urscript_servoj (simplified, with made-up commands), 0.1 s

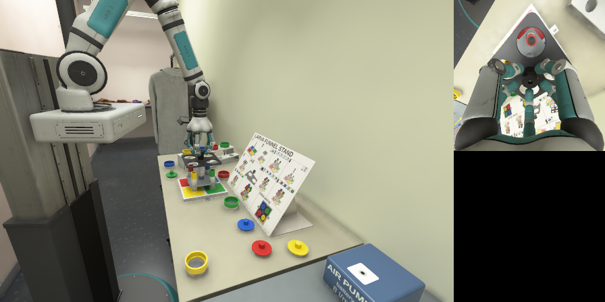R joints -28 24 133 0 23 19, 391 178 181, 0 0 -100, 99 16 0, 43, tips 0 -29 147, 28 -9 146, 18 24 147, -17 24 146, -28 -9 146. Torso joints 865. Base. Camera 442 -684 473, 7 94 -32, 100 -7 2
servoj([-0.4909, 0.4143, 2.3213, 0.0013, 0.4034, 0.3275])
rq_move(186)
set_thumb([0.000, -0.029, 0.147])
set_index([0.028, -0.009, 0.146])
set_middle([0.018, 0.024, 0.147])
set_ring([-0.017, 0.024, 0.146])
set_little([-0.028, -0.009, 0.146])
set_torso([0.865])
set_base([0.000, 0.000, 0.0000])

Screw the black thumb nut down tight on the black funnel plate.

servoj([-0.4927, 0.4135, 2.3222, 0.0009, 0.4046, -0.1240])
rq_move(185)
set_index([0.028, -0.010, 0.146])
set_ring([-0.017, 0.023, 0.146])
set_base([0.000, 0.000, 0.0001])
